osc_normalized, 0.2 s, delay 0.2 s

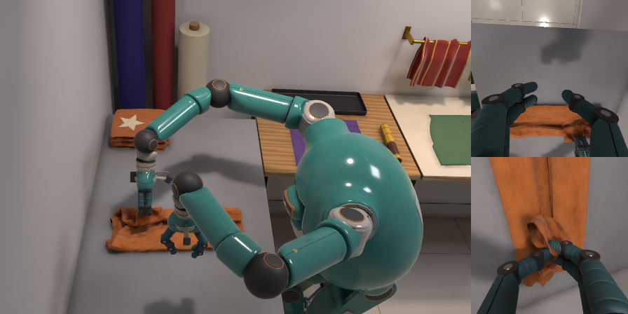R 606 -54 66, 0 30 -95, -2 95 30, 0, tips 0 -2 140, 12 5 144, -12 7 145. L 481 193 183, 1 1 -100, 100 1 1, 38, tips 0 28 146, 12 -27 146, -12 -27 147. Base. Camera 484 1099 1290, -9 -76 -65, -100 5 9

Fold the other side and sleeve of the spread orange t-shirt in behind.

[-0.005, 0.084, 0.007, -0.152, -0.014, -0.001, 1.00, 0.000, 0.000, 0.000, 0.000, 0.000, 0.000, 0.000, 0.000, 0.000, 0.000, 0.000, 0.000, 0.000, 0.000, 0.000, 0.40, 0.000, 0.000, 0.000, 0.000, 0.000, 0.000, 0.000, 0.000, 0.000, 0.000, 0.000, 0.000]
